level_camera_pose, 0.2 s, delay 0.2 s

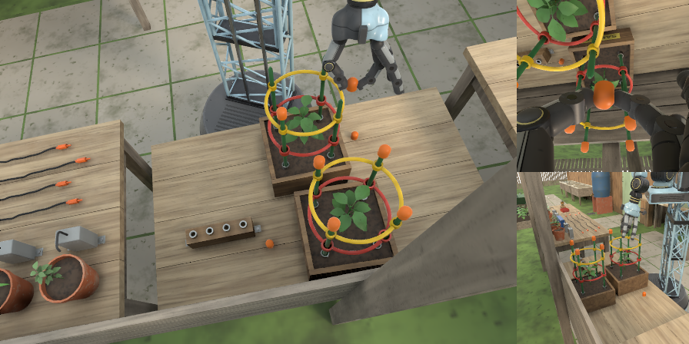R 148 672 536, -2 94 -34, 100 0 -6, 18, tips 0 -21 175, 30 95 176, 0 20 177, -30 100 174. Base. Camera 1158, -10 90 42, 99 11 0
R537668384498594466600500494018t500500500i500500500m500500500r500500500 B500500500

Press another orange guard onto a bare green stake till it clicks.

R532672382497594466600501492003t500529486m500456475
